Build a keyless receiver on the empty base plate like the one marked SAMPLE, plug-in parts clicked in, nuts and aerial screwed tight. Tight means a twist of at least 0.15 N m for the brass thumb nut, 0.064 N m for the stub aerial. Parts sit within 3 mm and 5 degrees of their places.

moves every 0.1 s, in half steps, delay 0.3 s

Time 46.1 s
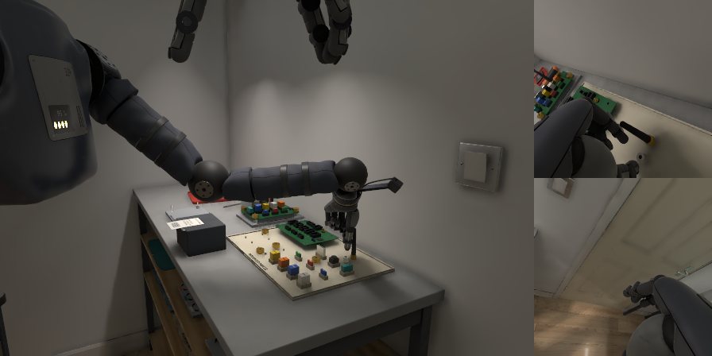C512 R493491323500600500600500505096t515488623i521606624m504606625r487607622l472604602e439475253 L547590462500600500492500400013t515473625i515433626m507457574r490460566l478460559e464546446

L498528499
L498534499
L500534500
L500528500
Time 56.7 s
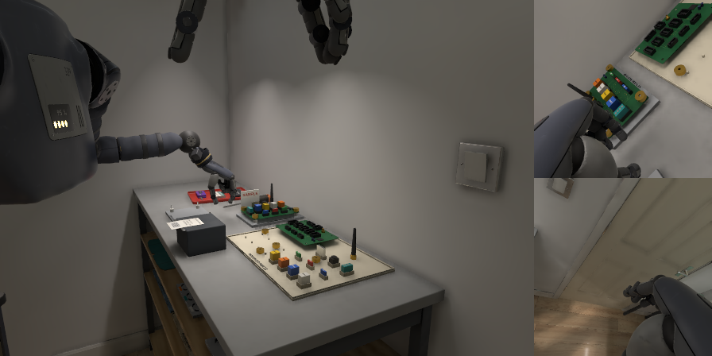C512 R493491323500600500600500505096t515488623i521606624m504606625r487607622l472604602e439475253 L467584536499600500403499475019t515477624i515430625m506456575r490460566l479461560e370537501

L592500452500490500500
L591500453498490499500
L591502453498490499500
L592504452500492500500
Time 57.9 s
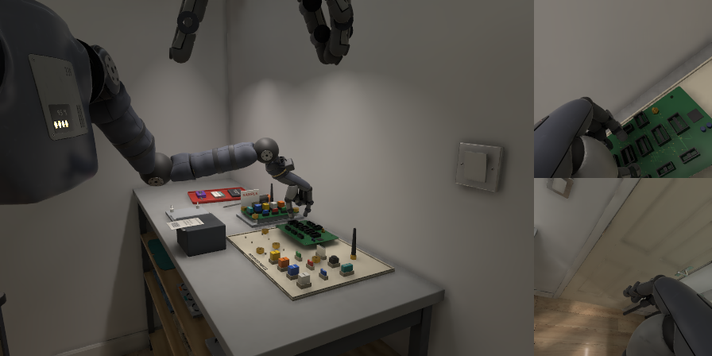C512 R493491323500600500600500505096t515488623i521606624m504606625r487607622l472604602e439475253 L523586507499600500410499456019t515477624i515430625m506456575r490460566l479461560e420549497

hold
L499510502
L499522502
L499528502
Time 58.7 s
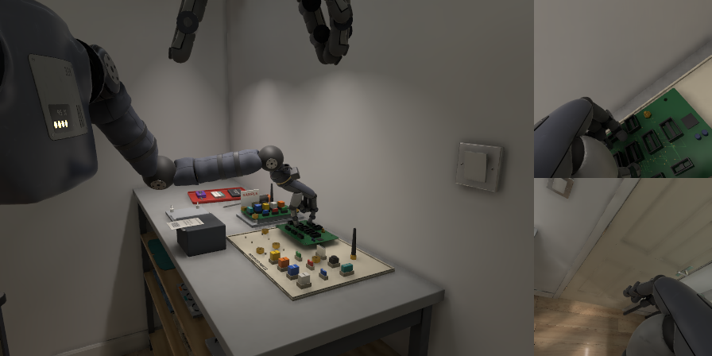C512 R493491323500600500600500505096t515488623i521606624m504606625r487607622l472604602e439475253 L525593507500600500410500456019t515477624i515430625m506456575r490460566l479461560e422551493

hold
L498500499i500499500
Lt500495500i500504500
Lt500494500
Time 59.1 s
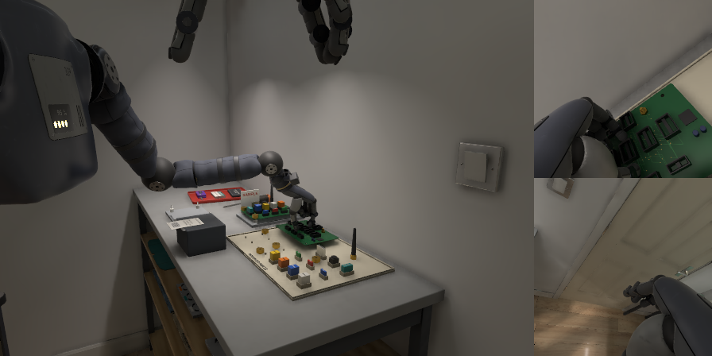C512 R493491323500600500600500505096t515488623i521606624m504606625r487607622l472604602e439475253 L525595507500600500410500456019t515477624i515430625m506456575r490460566l479461560e422552493

Li500505500
Lt500495500i500505500
Lt500501500i500505500
Lt500493498i501507498m500500499l500500499
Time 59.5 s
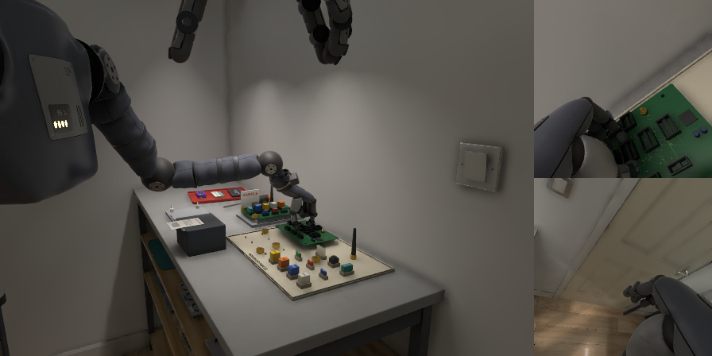C512 R493491323500600500600500505096t515488623i521606624m504606625r487607622l472604602e439475253 L524595507500600500410500456013t515472625i515433625m506456575r490460566l479461560e422552493

Lt501485495i502514495m500500497r500500497l500500497
Lt502477492i503519493l501500497
Lt502478493m500500497r500500497
Li503519493m500500497r500500497l501499497
Lm500500497
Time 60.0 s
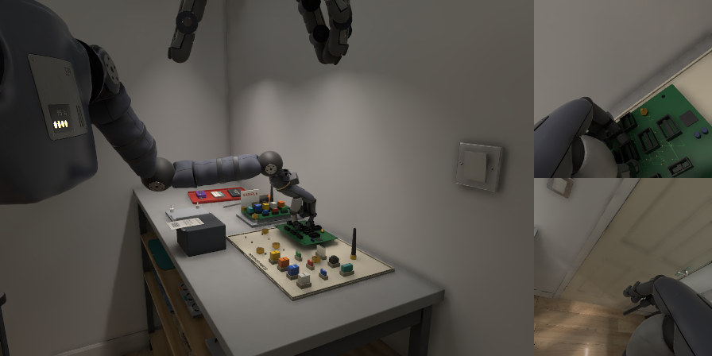C512 R493491323500600500600500505096t515488623i521606624m504606625r487607622l472604602e439475253 L524595507500600500410500456011t515471624i515435625m506456573r490460564l479461558e422552493

Lm500500497r500500497l500500498
Lm500500497r500499497l500500498
L500498500
L500486500m500500497r500499497l500499498
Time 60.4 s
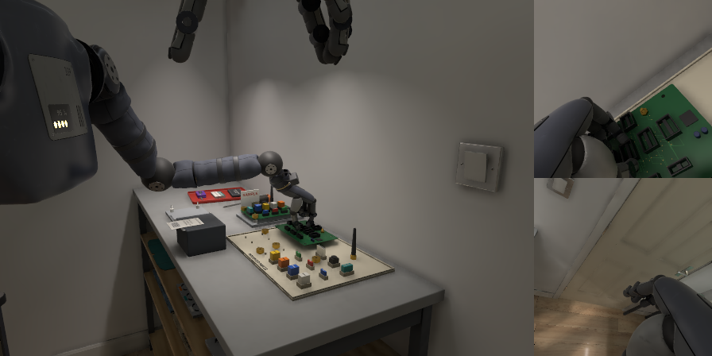C512 R493491323500600500600500505096t515488623i521606624m504606625r487607622l472604602e439475253 L524595507500600500410500456010t515471624i516435625m506456569r490460561l479460555e422552493

L500472500
L502464501m500500497r500499498
L500464500m500499498l500499499
L500478500
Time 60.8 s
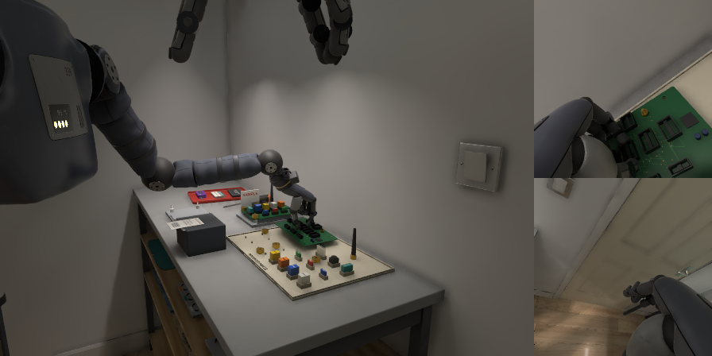C512 R493491323500600500600500505096t515488623i521606624m504606625r487607622l472604602e439475253 L524592507500600500410500456010t515471624i516435625m507456565r490459557l478460552e422551494

Lm500499499r499499499l500499499
hold
hold
L492478504
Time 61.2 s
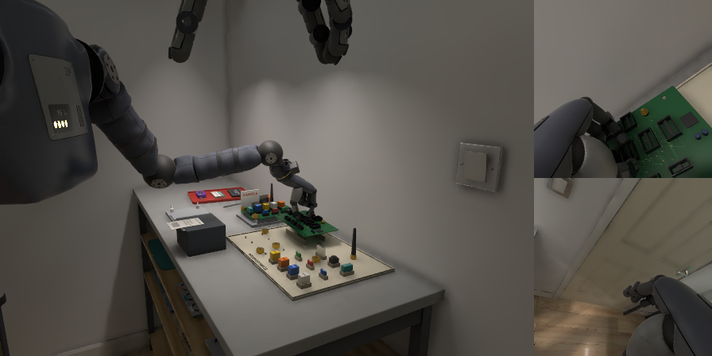C512 R493491323500600500600500505096t515488623i521606624m504606625r487607622l472604602e439475253 L525587507500600500410500456011t515471624i516435625m507455563r490458556l478459551e423550495

L481456508
L460448520
L441450531
L429458537498500499500
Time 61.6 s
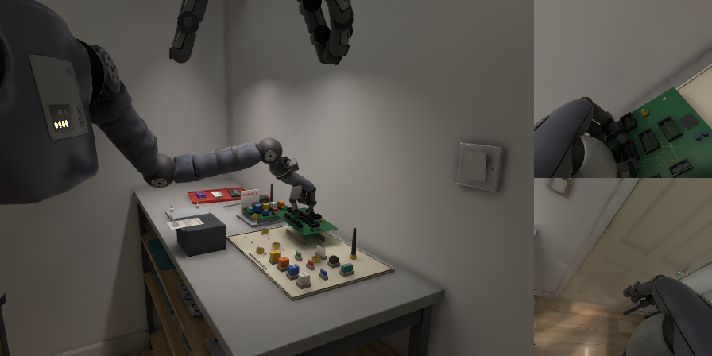C512 R493491323500600500600500505096t515488623i521606624m504606625r487607622l472604602e439475253 L523583508500600500410500456011t515471624i516435625m507455563r489458556l478458551e421549496

L425468539
L424476540497500500500
L424482540497500500500
L421486541
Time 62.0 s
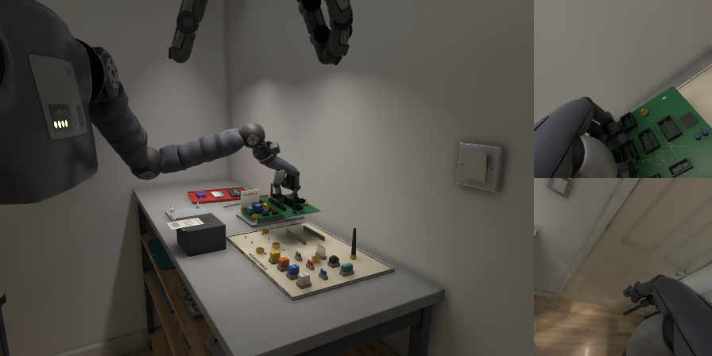C512 R493491323500600500600500505096t515488623i521606624m504606625r487607622l472604602e439475253 L508574515501600499410501456011t515471624i516435625m507455563r489458556l478458551e407545503

L421488541498500499500
L421492541
L420496542497500500500
L420498542
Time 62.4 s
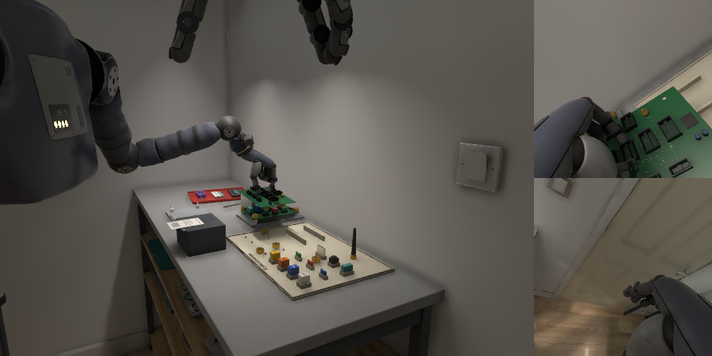C512 R493491323500600500600500505096t515488623i521606624m504606625r487607622l472604602e439475253 L493571523501600498410500456011t515471624i516435625m507455563r489458556l478458551e395542505

L421500541
L421504541498498499500
L421506541
L421510541
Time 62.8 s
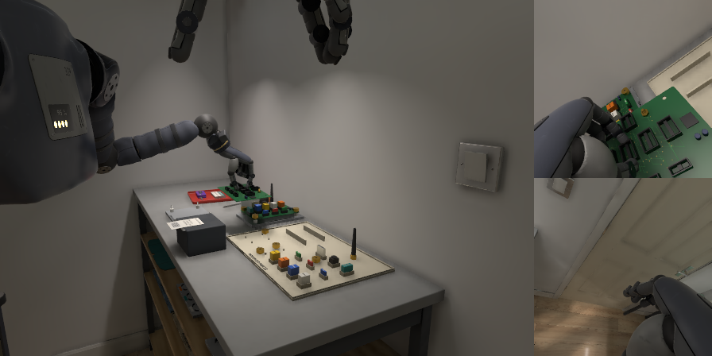C512 R493491323500600500600500505096t515488623i521606624m504606625r487607622l472604602e439475253 L475570532502600497410500456011t515471624i516435625m507455563r489458556l478458551e380541502

L421512541499500502500
L423516542497500500500
L424520540
L425526539498500499500
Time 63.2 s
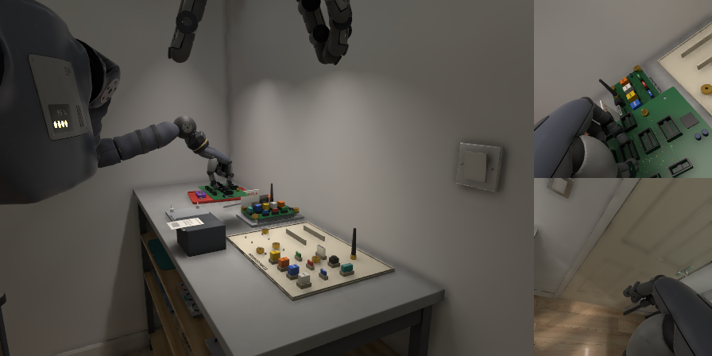C512 R493491323500600500600500505096t515488623i521606624m504606625r487607622l472604602e439475253 L456572542503600495411500455011t515471624i516435625m507455563r489458556l478458551e366541494

L427532537
L433542535
L444550531
L464548521
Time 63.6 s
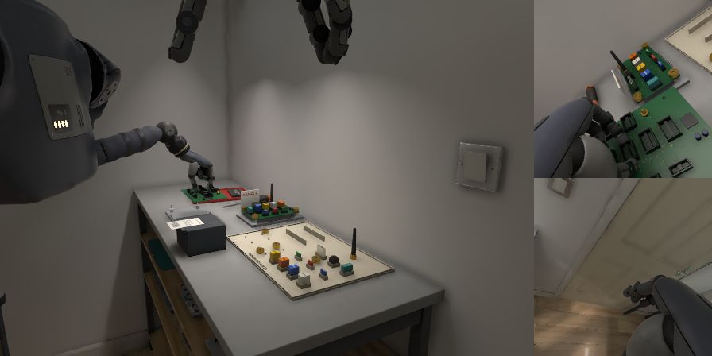C512 R493491323500600500600500505096t515488623i521606624m504606625r487607622l472604602e439475253 L439578550504600494411501455011t515471624i516435625m507455563r489458556l478458551e359541489

L483540510
L494524501
L498506499
hold
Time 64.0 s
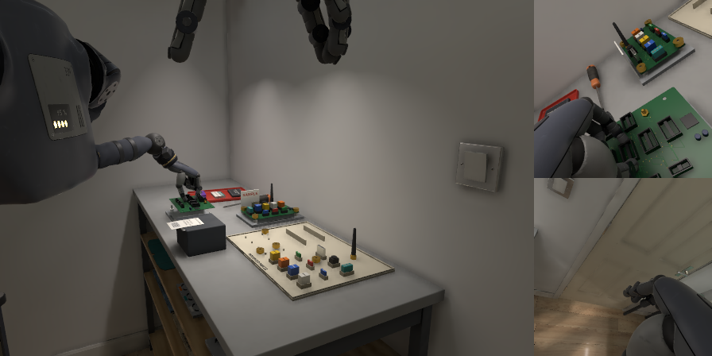C512 R493491323500600500600500505096t515488623i521606624m504606625r487607622l472604602e439475253 L430587555504600494411500455011t515471624i516435625m507455563r489458556l478458551e358542486

hold
L500500500
L501504498498498499500
L500508497
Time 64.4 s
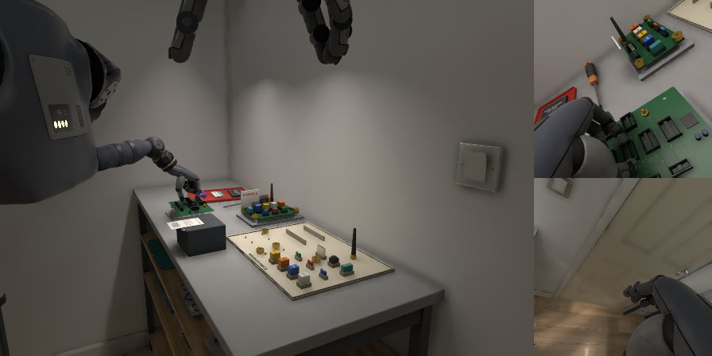C512 R493491323500600500600500505096t515488623i521606624m504606625r487607622l472604602e439475253 L430589555504600494411500455011t515471624i516435625m507455563r489458556l478458551e359543486

L500510497
L501510498
L500510500
L500510500
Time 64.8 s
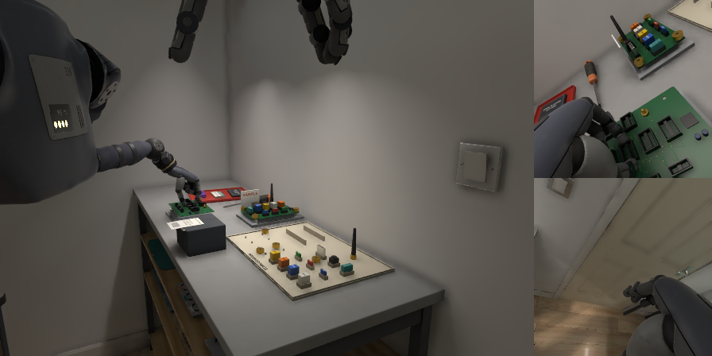C512 R493491323500600500600500505096t515488623i521606624m504606625r487607622l472604602e439475253 L430591555504600493411501454011t515471624i516435625m507455563r489458556l478458551e359543485

L500510500
L500510500
L500508500t502487497i502511497
L500504500t500498500i500502500
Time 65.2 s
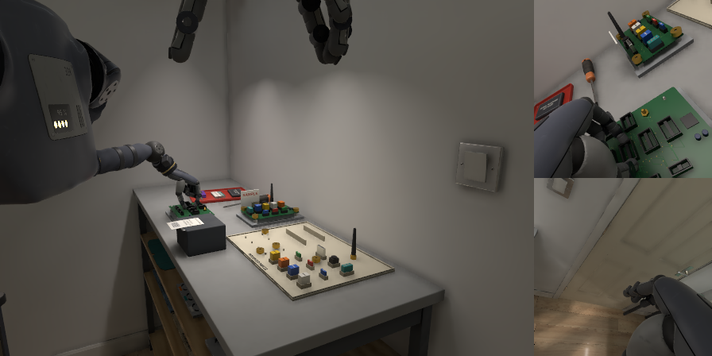C512 R493491323500600500600500505096t515488623i521606624m504606625r487607622l472604602e439475253 L430593555504600493411501454011t515471624i516435625m507455563r489458556l478458551e359544485

Lt500501500i500499500
Lt500502500i500498500
Lt500503500i500497500
Lt500503500
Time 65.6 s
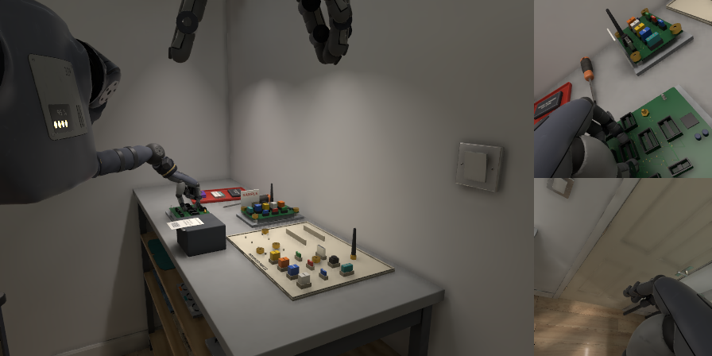C512 R493491323500600500600500505096t515488623i521606624m504606625r487607622l472604602e439475253 L430594555504600493411501454014t515473625i515433625m507455563r489458556l478458551e360545485

Lt500503500m500500501r500500501l500500501
Li500499500m500501505r500500503l501501504
Lt500502500i500499500m500502507r500501504l500501503
Li500499500m500502508r500502507l501502505
Lm500500505
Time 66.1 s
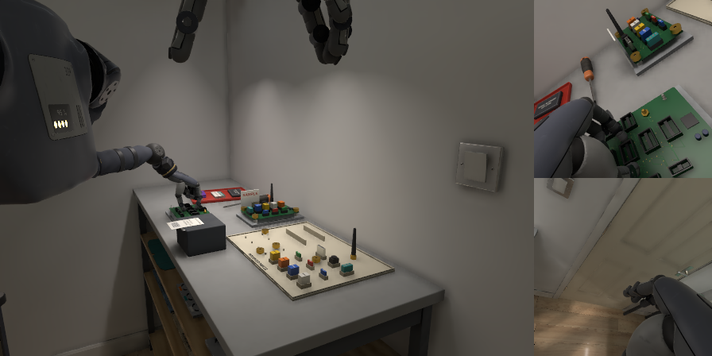C512 R493491323500600500600500505096t515488623i521606624m504606625r487607622l472604602e439475253 L430594555504600493411501454018t515476624i515431625m507455564r490458557l478459552e360545485

Lm500500502r500501504l501501504
Li499499500m500500501
hold
hold
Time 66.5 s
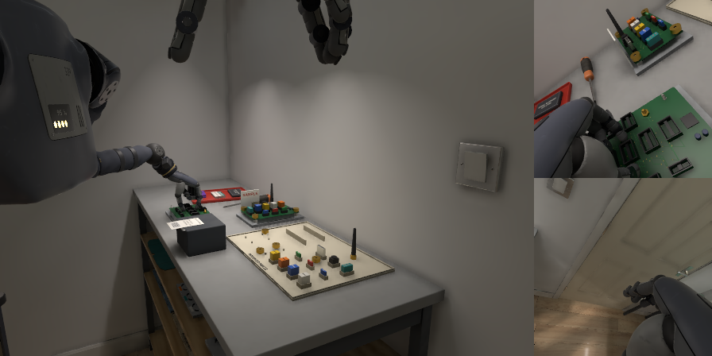C512 R493491323500600500600500505096t515488623i521606624m504606625r487607622l472604602e439475253 L430594555504600493411501454019t515477624i515430625m507457572r490460563l478461557e360544485

L504482495
L513466490
L541466473502506501500m500500501
L569472455503510502500r500500501
L586482442502510501500m500499501l500500501
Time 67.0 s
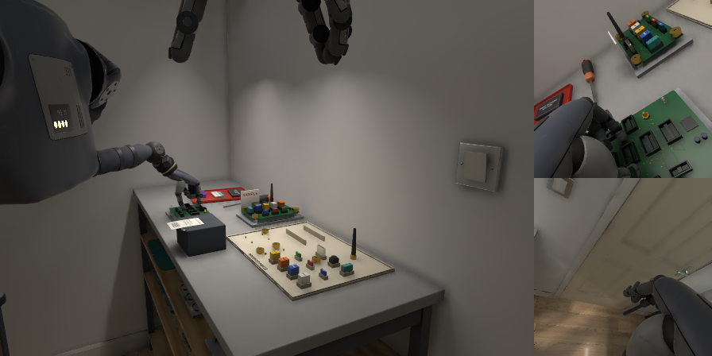C512 R493491323500600500600500505096t515488623i521606624m504606625r487607622l472604602e439475253 L431591553504600493411501454019t515477624i515429625m507457572r490460565l478461559e359544485

L590488440502510501500m500499501
L590492440502512501500
L591494439502512501500
L591496439503512500500
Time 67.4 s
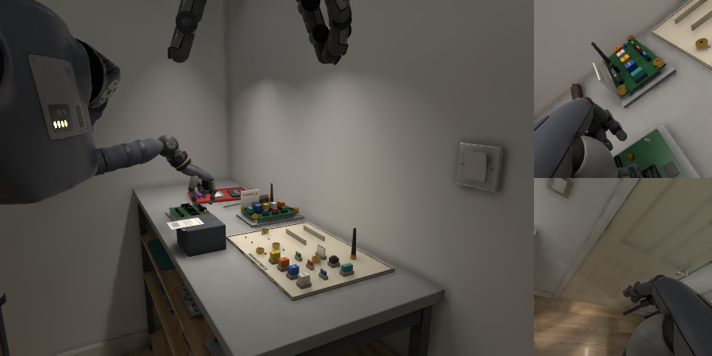C512 R493491323500600500600500505096t515488623i521606624m504606625r487607622l472604602e439475253 L449586542502600495408500461019t515477624i515429625m507456573r490460565l478461559e363545488

L590498440503512500500
L590500440503512500500
L591502439503512500500
L591506439503512500500
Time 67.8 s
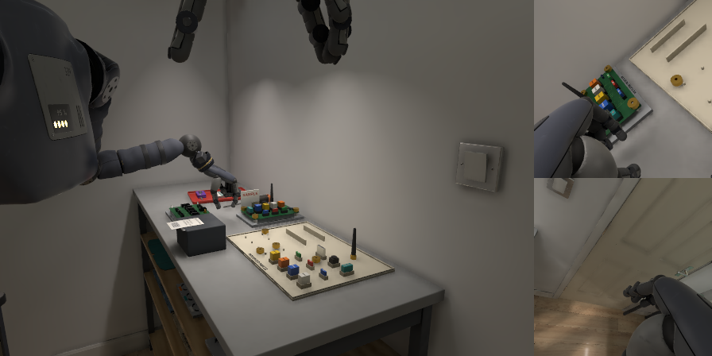C512 R493491323500600500600500505096t515488623i521606624m504606625r487607622l472604602e439475253 L469585529501600497405500470019t515477624i515429625m507456574r490460566l478461559e374547492

L586510442502510501500
L571514453502508501500
L549516465501506498500e544518491
L524510481
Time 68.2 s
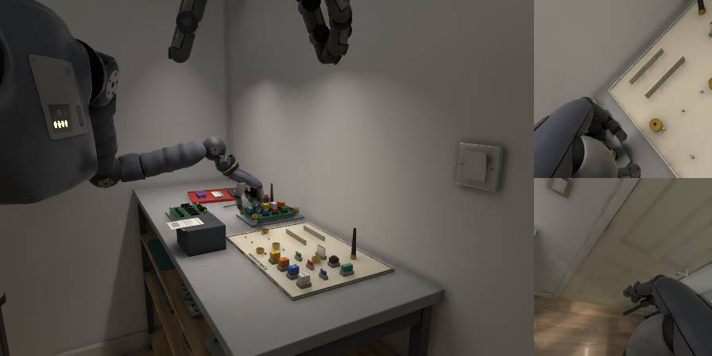C512 R493491323500600500600500505096t515488623i521606624m504606625r487607622l472604602e439475253 L489587516500600499402500479019t515477624i515429625m507456574r490460566l478461559e389550495

L506502495
hold
L497500500500502500500
L500500500
